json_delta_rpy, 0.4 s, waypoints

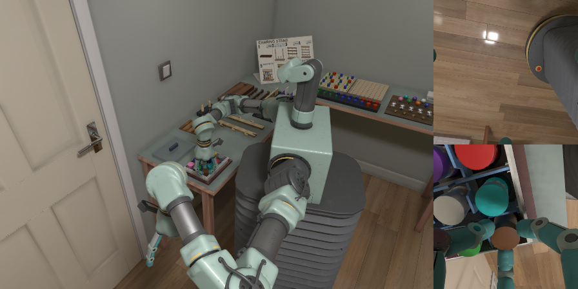R 396 -139 49, 1 -1 -100, -42 91 -1, 26, tips 0 -21 146, 18 10 146, -18 10 146. L 306 403 265, 0 0 -100, 35 -94 0, 142, tips 0 82 147, 71 -41 147, -71 -41 147. Base. Camera 70 852 966, 21 -77 -60, -97 -25 -2

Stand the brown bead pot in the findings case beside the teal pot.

{"right": {"position": {"x": 12.3, "y": -8.7, "z": 22.8}, "grip": 0.26, "thumb": {"thumb_x": 0.0, "thumb_y": -6.5, "thumb_z": 0.2}, "index": {"index_x": 5.9, "index_y": 3.0, "index_z": 0.1}, "middle": {"middle_x": -5.3, "middle_y": 3.2, "middle_z": 0.1}}, "left": {"position": {"x": 0.3, "y": -0.4, "z": 0.1}, "rotation": {"roll": 0.0, "pitch": -0.2, "yaw": -0.5}}}
